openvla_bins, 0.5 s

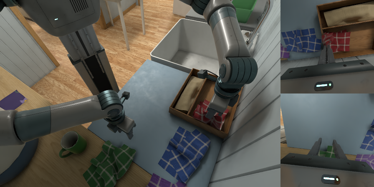R -68 183 650, 11 58 81, 83 39 -40, 49. L 292 90 589, 11 58 80, 55 -71 44, 3. Base. Camera 669, -11 -58 -81

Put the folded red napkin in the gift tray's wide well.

128 128 128 128 128 128 98 151 112 154 128 128 128 11 128 128 128
